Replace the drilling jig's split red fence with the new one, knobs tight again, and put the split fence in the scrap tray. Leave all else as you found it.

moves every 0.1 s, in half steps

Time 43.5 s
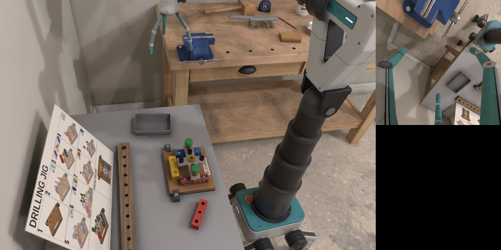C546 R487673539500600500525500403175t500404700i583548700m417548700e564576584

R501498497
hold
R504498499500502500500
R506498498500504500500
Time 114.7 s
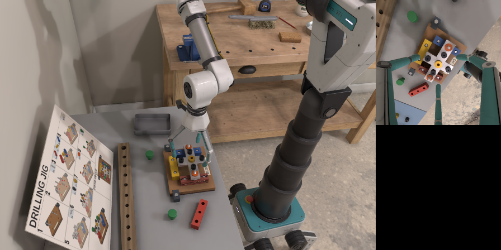C546 R512707422500600500598500518108t500439699i552530699m448530699e503583498

R504538499
R504542499e501556510
R504540499e502560514
R502532499
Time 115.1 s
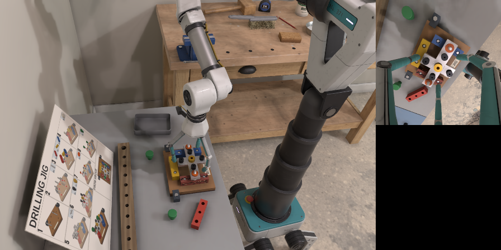C546 R513714422500600500598500518108t500439699i552530699m448530699e503591498

R502518499
hold
hold
Rt500503500i497498500m503498500
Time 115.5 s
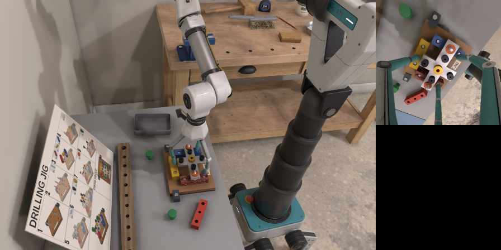C546 R513717422500600500598500518108t500439699i552530699m448530699e503594498

Rt500509500i493496500m508496500
Rt500513500i489494500m511494500
Rt500513500i489494500m511494500
Rt500498500i490494500m510494500
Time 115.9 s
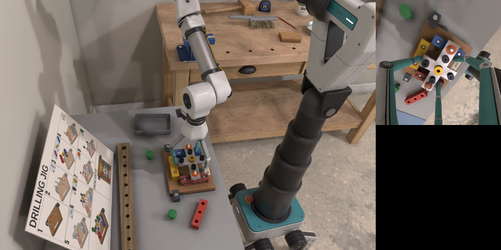C546 R512717422500600500598500518087t500447699i542524699m458524699e503594498

Rt500497500i490494500m510494500
Rt500502500i499499500m501499500
Rt500519499i485491497m515491497
Rt500534495i470482491m530482491
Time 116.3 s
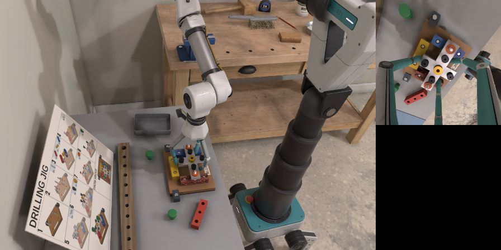C546 R513717422500600500598500518077t500446699i534521699m466521699e503594498

Rt500542492i458475485m542474485
R504498499t500542491i469474487m531474487
Ri480473490m522473490
Rt500540492i481472490m520472490
Rm520471490
Ri482471490m519471490
hold
Ri484471491m517471490
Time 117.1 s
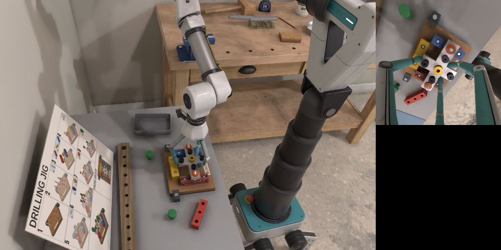C546 R513717422500600500598500518060t500447699i521519697m479519697e503594498

hold
Ri485471491m516471491
R499496498i486471491m515470491
Ri487470491m514470491
hold
Ri489470492m512470492
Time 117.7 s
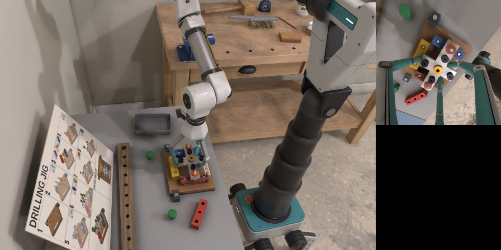C546 R512717422500600500598500518060t500446699i521518697m479518697e503594498

hold
Ri490470492m511469492
R504494499i491469492m510469492
R506488498
R506482498i492469493m508469492
R506476498
R504472499
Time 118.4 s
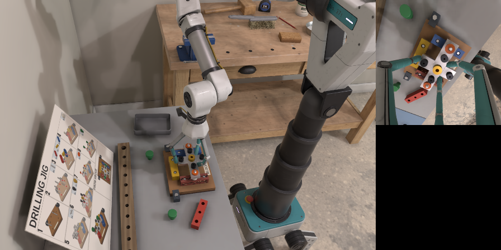C546 R513715422500600500598500518060t500444698i521516697m478517697e503593499

R502468499
R502466499
R504466499
R504474499
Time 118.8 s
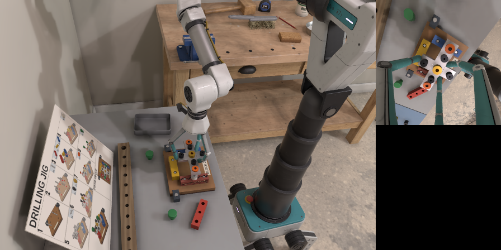C546 R513710422500600500598500518060t500444698i521516697m478516697e503590500

R504482499
hold
hold
hold
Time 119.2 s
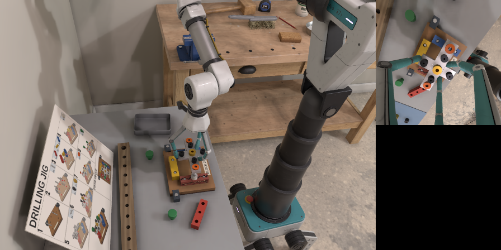C546 R513708422500600500598500518060t500444698i521516697m478516697e503588500

R503486503
R502474514
R503466545
R505470578
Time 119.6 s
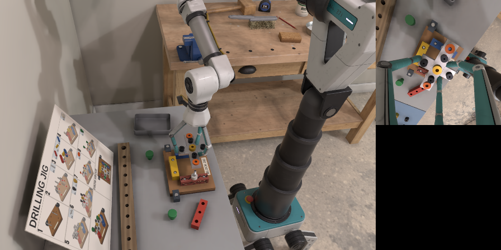C546 R513704427500600500598500518060t500444698i521516697m478516697e503586504

R509484604e518494612
R511502616e528522623
R511518616e539544632
R510532614e550558633
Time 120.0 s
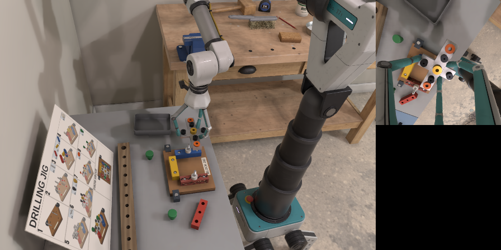C546 R514705448500600500598500518060t500444698i521516697m478516697e507588525

R508542608e558564627
R508554602e558556608
R509568589i493471493m509471493e556558585
R508578573e552562566
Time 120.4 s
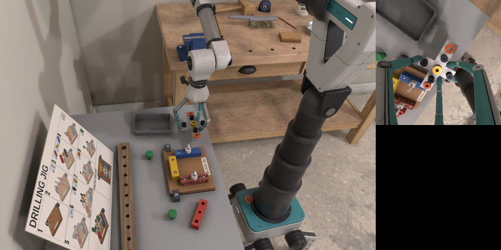C546 R515716466500600500598500518060t500444698i521516697m478516697e517599545

R507580550
R505570530
R504550511
R501532502
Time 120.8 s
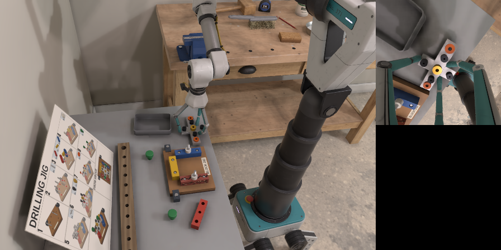C546 R516729471500600500598500518060t500444698i521516697m478516697e522608549

R502514499
hold
hold
hold
R502498499t500541493i496473494m506472494
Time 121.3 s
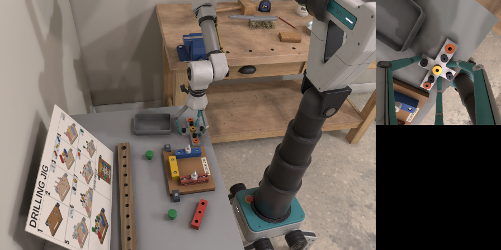C546 R516730471500600500598500518060t500444698i521516697m478516697e522609548

R501502497t500531496i494485496m508485496
Rt500510500i499494499m502493499
Rt500499500i501500500m499500500
R504498499t500498500i501500500m498500500
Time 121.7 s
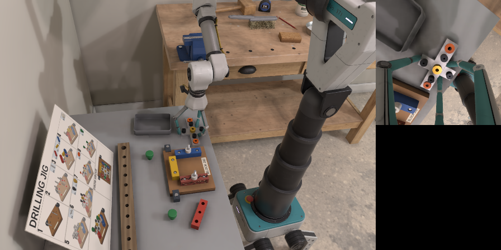C546 R516731471500600500598500518063t500442698i522517697m478517697e522610548

R504494499t500499500i502501500m497500500
R504492499t500499500m497501500
R502488499t500496500i507503501m492503501
R502482499t500491501i518508502m481508502
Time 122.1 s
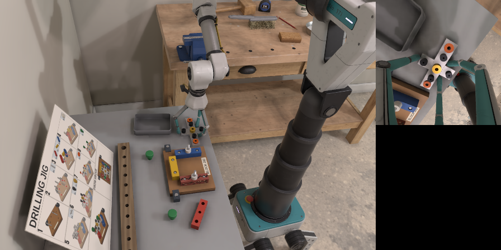C546 R516730471500600500598500518074t500438698i527519698m472520698e522609548

R502470499t500488501i525512502m475511502
R503452497t500494501i520509501
R501436491500502500500t500506500i495495500m505496500
R503424468500510500500t500512500i490493500m510493500
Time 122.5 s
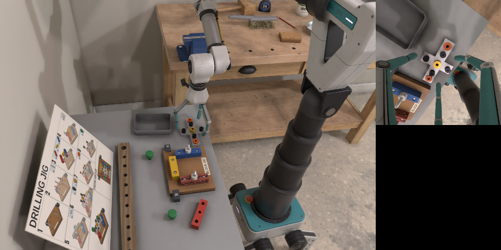C546 R516721470500600500599500517097t500434699i542525700m457525700e522606550

R501418441500518500500t500512500i490494500m510494500
R501426408502528499500t500512500i493496500m508495500e456478440
R500440385502536499500t500512500i490494500m510494500e446488414
R500458370502542499500t500512500i490494500m510494500e445502396
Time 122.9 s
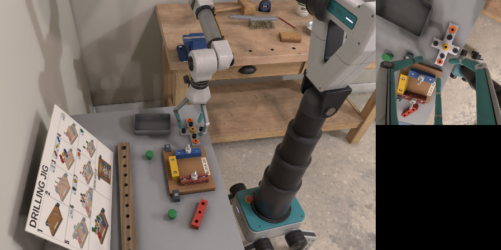C546 R515710457500600500600500502072t500448699i533519700m467519700e515602541

R501468366500544500500t500512500i489494500m511494500e452508391
R502478363500544500500t500512500i490494500m510494500
R502484363500544500500t500512500i495497500m505497500
R503492367500544500500t500512500i497498500m503498500
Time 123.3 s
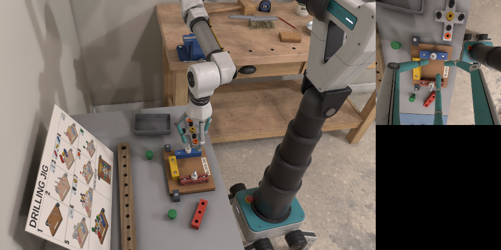C546 R515705430500600501596500471042t500466700i521512700m479512700e507604519

R503496374498544501500t500512500
R502498393498540501500t500502499i495497499m505497499
R502500411498536501500t500509497i485491495m515491495
R501500437498528501500t500504500i501500500m500501500
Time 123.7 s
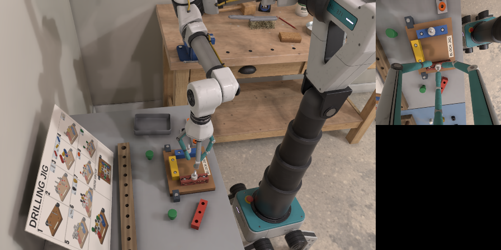C546 R515705413500600500587500451027t500474698i514508698m485508698e505609500

R502500460500520500500t500507499i495497498m505497498
R502500480t500499502i509505503m492505503
R503498491t500499501
hold
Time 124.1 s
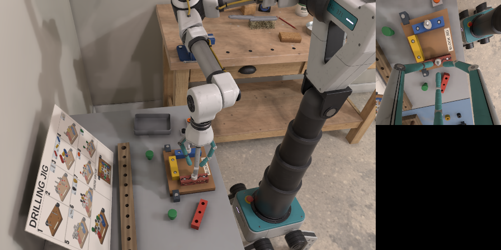C546 R515706407500600500583500444030t500478699i519511700m482511700e505611495

Ri502501500
R502498499
R502500499m499500500
R502512499
R502530499500502500500
